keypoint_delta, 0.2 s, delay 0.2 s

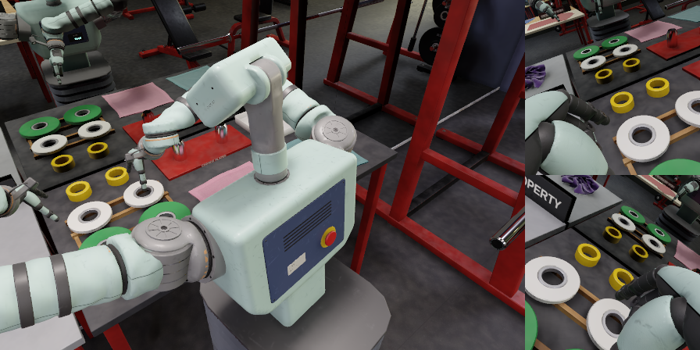R -353 626 765, -21 96 -17, -64 0 77, 61, tips 13 -11 103, 13 89 104, 5 36 63. L -517 596 626, 39 87 31, 62 0 -78, 61, tips 13 11 103, 13 -89 104, 5 -37 62. Base. Camera 840, -1 63 78, 100 1 0

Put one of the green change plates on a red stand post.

R492484480455480469462481474t500500500i500500500m500500500 L500500500497500504503500497t500500500i500500500m500500500 B500500500
